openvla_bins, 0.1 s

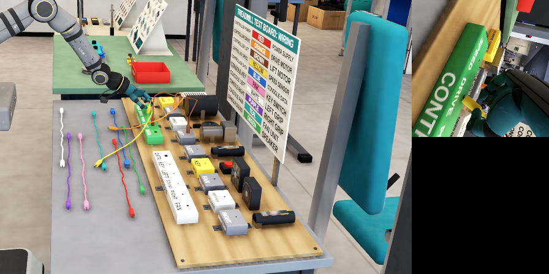R -209 -108 1996, 66 74 -12, 46 -27 84, 8, tips 13 25 90, 15 54 91, 6 37 57. Base. Camera 1542, 7 -92 -38

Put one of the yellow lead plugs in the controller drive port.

128 127 128 131 128 130 29 128 127 129 128 128 128 128 128 129 128 128 128
